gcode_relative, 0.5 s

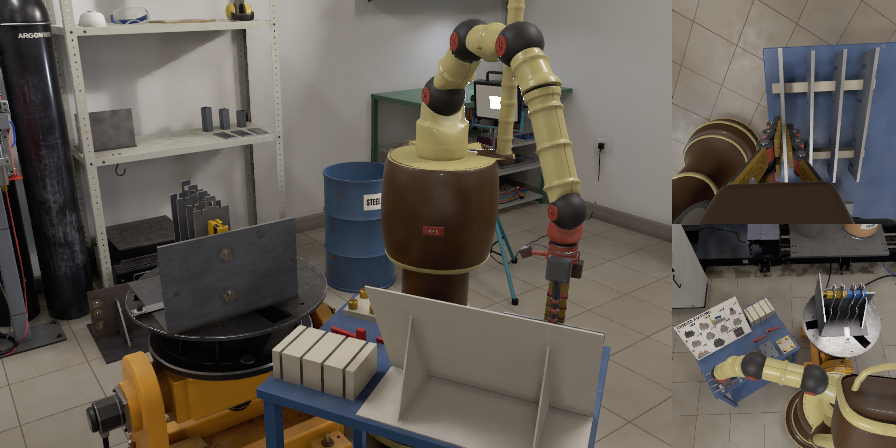R 566 320 709, 0 -1 -100, 97 -23 1, 4. Base. Camera 1953 131 1439, -91 -22 -34, -23 97 -1

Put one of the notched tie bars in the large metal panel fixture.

G91 G1 X0.1 Y-0.2 Z37.8 A0.0 B0.0 C0.0 S0.0
